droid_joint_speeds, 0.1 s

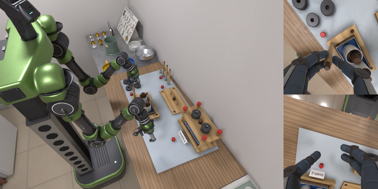R joints 12 1 137 -36 -111 -142, 399 -350 191, 0 0 -100, -32 95 0, 43, tips 0 -31 145, 12 30 147, -12 30 147. L joints -16 9 127 16 -101 161, 478 80 187, -3 3 -100, 74 -68 -4, 6, tips 0 10 145, 12 -13 147, -12 -12 147. Torso joints 616. Base. Camera 230 -763 1085, 22 61 -76, 92 -38 -4

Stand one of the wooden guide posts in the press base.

[0.00, 0.00, 0.00, 0.00, 0.00, 0.00, 0.66, 0.000, 0.000, 0.000, 0.000, 0.000, 0.000, 0.000, 0.000, 0.000, -0.06, 0.00, -0.17, -0.06, 0.06, 0.01, 1.00, 0.000, 0.000, 0.000, 0.000, 0.000, 0.000, 0.000, 0.000, 0.000, 0.000, 0.000, 0.000, 0.00]
